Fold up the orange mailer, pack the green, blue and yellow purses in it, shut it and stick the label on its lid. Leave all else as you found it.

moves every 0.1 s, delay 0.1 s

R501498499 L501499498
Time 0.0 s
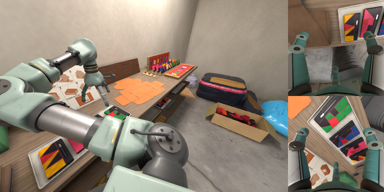C533 R439574360500600500474500404142t500418647i571541647m429541647e424532294 L389559283500600500526500596142t500582647i571459647m429459647e414512218 E425533

B500499500
B498495498
B496489496
R502499500 B494482494
B493476493
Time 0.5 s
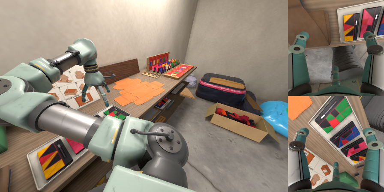C533 R439574360500600500474500404142t500418647i571541647m429541647e424532295 L389559283500600500526500596142t500582647i571459647m429459647e415513219 E425533

B491471491
B489466490
B487460488
B486455486
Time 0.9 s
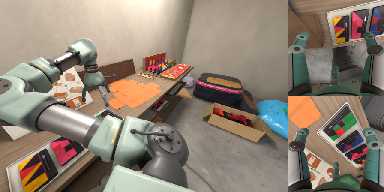C533 R439574360500600500473500404142t500418647i571541647m429541647e424532294 L390559283500600500526500596142t500582647i571459647m429459647e415512218 E425533

B484451484
B482447483
B481443482
B480440481
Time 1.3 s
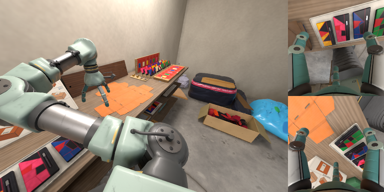C533 R439574360500600500474500404142t500418647i571541647m429541647e424532294 L390559283500600500526500596142t500582647i571459647m429459647e415512218 E425533

B479437480
B478434480
B477431479
B476429478
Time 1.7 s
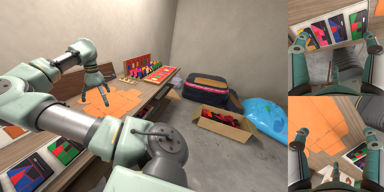C533 R439574360500600500474500404142t500418647i571541647m429541647e424532294 L389559283500600500526500596142t500582647i571459647m429459647e415512218 E425533

B476428477
B476428477
B476427477
B475427477
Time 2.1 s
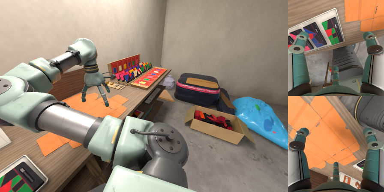C533 R439574360500600500474500404142t500418647i571541647m429541647e424532294 L389559283500600500526500596142t500582647i571459647m429459647e414512218 E425533

B476428478
B476430478
B477431478
B477433479
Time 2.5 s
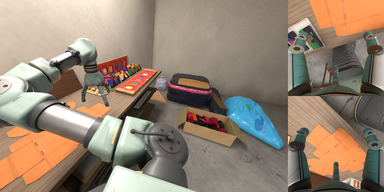C533 R439574360500600500474500404142t500418647i571541647m429541647e424532293 L389559283500600500526500596142t500582647i571459647m429459647e414512217 E425533

B479435480
B480438481
B481442481
B481446483
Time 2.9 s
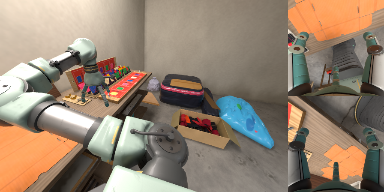C533 R439574360500600500474500404142t500418647i571541647m429541647e423532293 L389559283500600500526500596142t500582647i571459647m429459647e414512217 E425533

B483450484
B485454486
B487459487
B488464489
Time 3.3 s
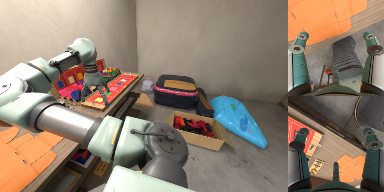C533 R439574359500600500474500404142t500418647i571541647m429541647e423532293 L389559283500600500526500596142t500582647i571459647m429459647e414512217 E425533

B490469490
B492475492
B494480494
B496486496
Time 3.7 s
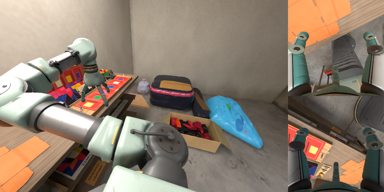C533 R439574359500600500474500404142t500418647i571541647m429541647e423532293 L389559283500600500526500596142t500582647i571459647m429459647e414512217 E425533

B498492498
hold
hold
hold
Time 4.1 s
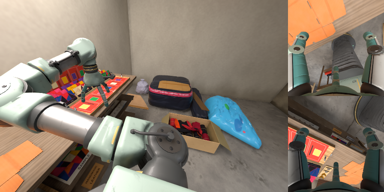C533 R438574359500600500474500404142t500418647i571541647m429541647e423532292 L389559282500600500526500596142t500582647i571459647m429459647e414512217 E425533

hold
hold
hold
hold
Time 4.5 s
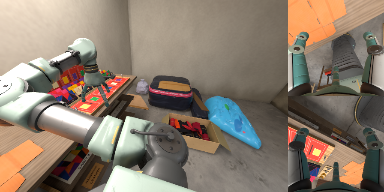C533 R439574360500600500474500404142t500418647i571541647m429541647e424532294 L389559283500600500526500596142t500582647i571459647m429459647e414512218 E425533

hold
R481501487497498503500t500503500i497499500m503499500 L484505484505493500500t500497500i497502500m503502500
R462505476494496506500t500512500i490494500m510494500 L466511471510486500500t500488500i490506500m510506500
R445508466492495509500i490494500m510494500 L450517459515481501500t500488500i490506500m510506500
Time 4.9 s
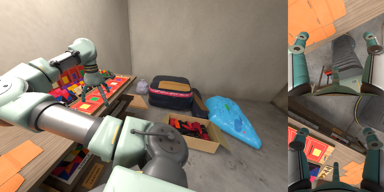C533 R438574359500600499474499404142t500419647i570541647m430541647e423532293 L389559283500600500525500597142t500581647i570459647m430459647e413513217 E425533

R439508462492494510500t500510499i491495499m509495499 L445519455517479501500t500490500i490505500m510505500
R439508462491494511500t500507499i491495499m509495499 L446519455517479501500t500493500i491505500m510505500
R441508463491494511500t500506500i490494500m510494500 L447518456517478501500t500494500i490506500m510506500
R441509464490494511500t500505500i490494500m510494500 L448518457516479501500t500495500i491506500m509506500
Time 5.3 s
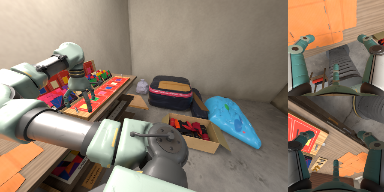C533 R419577348490599490481488403118t500433646i557533647m443533647e423533286 L372565270497598517503483598118t500568647i558466647m442466647e401519196 E425533

R441509463491494511500t500506500i489494500m511494500 L447519457516478501500t500494500i491506500m509506500
R440509463491494510500t500507500i490494500m510494500e497511489 L447519456516479500500t500493500i490506500m510506500
R440509463491494510500t500508500i490494500m510494500e497512491 L446519456516479500500t500492500i490505500m510506500
R440509463491494510500t500509500i490494500m510494500e498509493 L447519456516479501500t500492500i490505500m510506500
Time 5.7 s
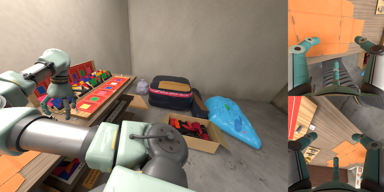C533 R399580336480596478489476403094t500440646i545526646m455526646e422535280 L354572257490594534480465592095t500560647i546474647m454474647e395529177 E425533

R440509463491494511500t500509500i490494500m510494500 L447519457516478501500t500492500i490506500m510506500
R440509464491495511500t500509500i490494500m510494500 L447519458516478501500t500492500i490506500m511506500
R440509464490495511500t500511500i490494500m510494500 L447519458517478501500t500492500i489506500m511506500
R440509465490495511500t500512500i490495500m510495500 L447519458516479501500t500489500i489506500m510506500
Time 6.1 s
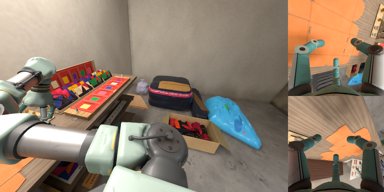C533 R378584324471590467499466406069t500451646i534519647m466519647e421539278 L336578243480586547460449576071t500550647i535480647m466480647e393540163 E425533

R441510465490494511500t500512500i496498500m504498500 L447519458516479501500t500488500i495503500m505503500
R441510465491494511500t500512500i496498500m504498500 L448518458516478501500t500488500i496503500m504502500
R443512465491494511500t500502500 L449520460516479501500t500488500
R452520470492495509500t500508498i486492495m514492495 L457527466514482501500t500492497i487507495m512507495
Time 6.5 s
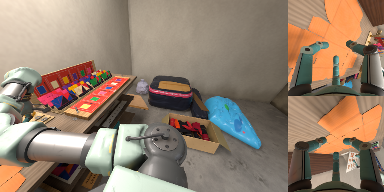C533 R358587312464582456510456411047t500465647i526515647m474515647e420549281 L317584230468577556444437554048t500537647i526485647m474485647e393551156 E425533

R464528477493497507500t500503500i499499500m501499500 L467534473510486501500t500497500i499500500m501500500
R479525487496499505500t500508498i492495497m508495497 L482528484506491501500t500498500
Rt500516495i485491492m515491492 L492515493i505497502m495497502
Rt500501501i505503502m495503502
